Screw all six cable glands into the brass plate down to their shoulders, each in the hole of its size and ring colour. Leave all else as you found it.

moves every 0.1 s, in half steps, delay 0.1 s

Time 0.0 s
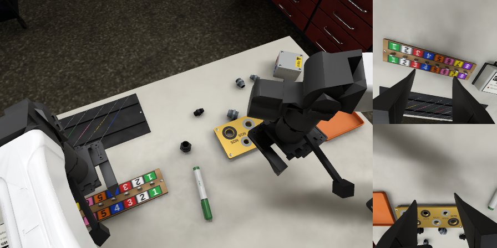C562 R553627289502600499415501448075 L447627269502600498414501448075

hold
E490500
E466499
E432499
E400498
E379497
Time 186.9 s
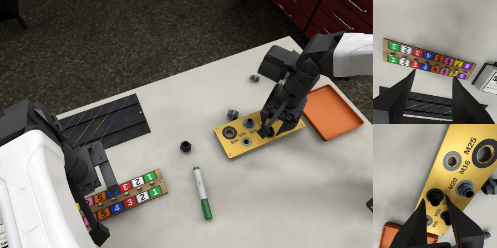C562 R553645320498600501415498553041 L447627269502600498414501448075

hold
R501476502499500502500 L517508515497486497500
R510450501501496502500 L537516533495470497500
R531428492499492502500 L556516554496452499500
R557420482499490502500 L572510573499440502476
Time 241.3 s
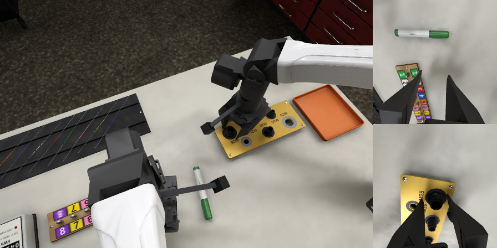C562 R525645320498600500418498558047 L489630267508600500511499401051

R498508493502376501500
R503510497502378499500
R502510499502378501500
R501502498507376504500
R497494495510376509500
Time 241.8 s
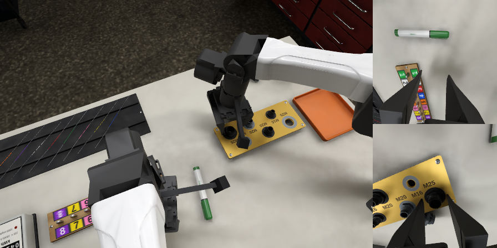C562 R525645320495600501409496458047 L489630267508600500511499401051

R497494497512378507500
R498498501514376504500
R497504503511376497500
R499510502508378492500
R500508500505378491500
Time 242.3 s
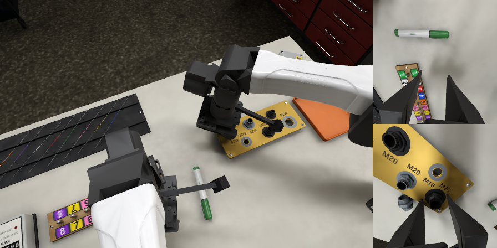C562 R525645319493600502491501400047 L489630267508600500511499401051

R501504496503378490500
R501500496503378490500
R499492496503376495500
R499490498504376499500
R499490498503378503500
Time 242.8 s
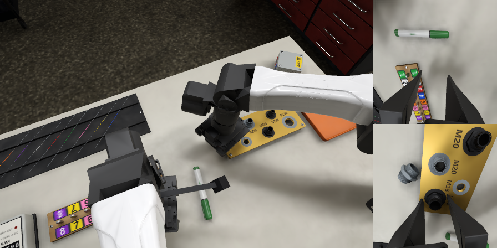C562 R525646319498600500582501443047 L489630267508600500511499401051

R498488501503378503500
R499488504503388503500
R498490499503426503500
R499492502501468502500
R501492504
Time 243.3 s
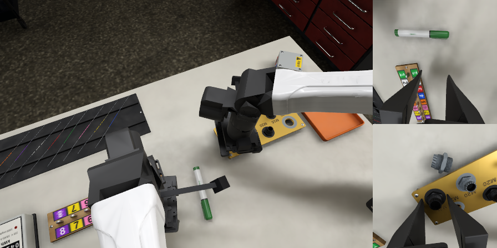C562 R524646320498600500599502513047 L489630267508600500511499401051

hold
R501492502499500502460
R500494500499500502460
R499496498499500502466
R499496498
